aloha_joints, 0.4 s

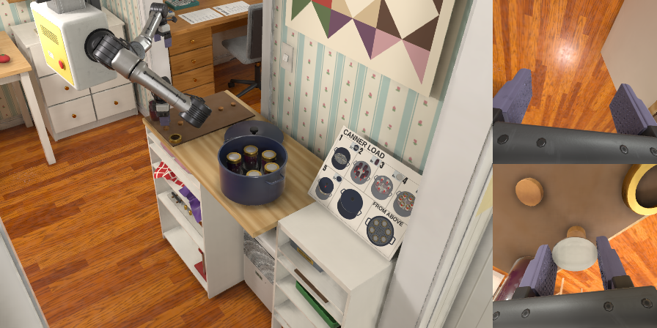R joints 40 45 -87 130 -139 88 -57, 272 -153 901, 1 0 -100, -61 -80 -1, 49. L joints 46 -10 33 79 -33 -114 -33, 595 338 1024, 0 0 -100, 0 -100 0, 94. Torso joints 551. Base. Camera -654 -1792 2083, 52 60 -62, 76 -66 0
[0.807, -0.176, 0.577, 1.381, -0.572, -1.984, -0.571, 1.00, 0.695, 0.780, -1.521, 2.275, -2.418, 1.535, -0.997, 0.52, 0.551, 0.000, 0.000, 0.000]

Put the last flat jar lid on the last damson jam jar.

[0.807, -0.175, 0.577, 1.382, -0.572, -1.985, -0.572, 1.00, 0.870, 0.658, -1.504, 2.393, -2.222, 1.712, -1.158, 0.47, 0.550, 0.000, 0.000, 0.000]
